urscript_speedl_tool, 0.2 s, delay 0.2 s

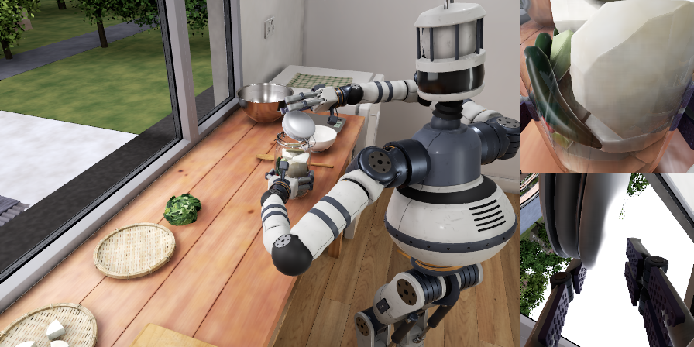R 80 458 1147, -90 0 -43, 30 -71 -64, 38. L 94 689 1140, 31 18 93, 95 0 -31, 117. Camera 1572, -1 52 86, 100 2 0

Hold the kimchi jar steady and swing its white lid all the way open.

speedl(in_tool([0.011, 0.086, -0.018, -0.16, -0.15, -1.18]), a=5) # right
rq_move(174) # right
speedl(in_tool([0.000, 0.000, 0.000, 0.00, 0.00, 0.00]), a=5) # left
rq_move(28) # left
